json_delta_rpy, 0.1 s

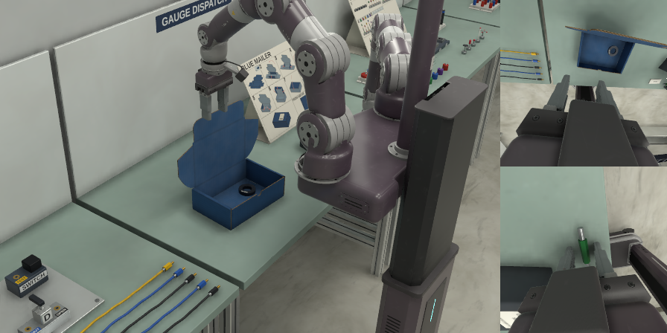R 297 -526 12, -1 1 -100, -100 2 1, 39. L 456 111 367, 3 -4 -100, -7 -100 4, 52. Base. Camera -586 1309 1174, 52 -67 -53, -79 -62 2

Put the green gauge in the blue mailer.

{"right": {"rotation": {"roll": 0.1, "pitch": 0.1, "yaw": 0.5}, "grip": 0.00}}
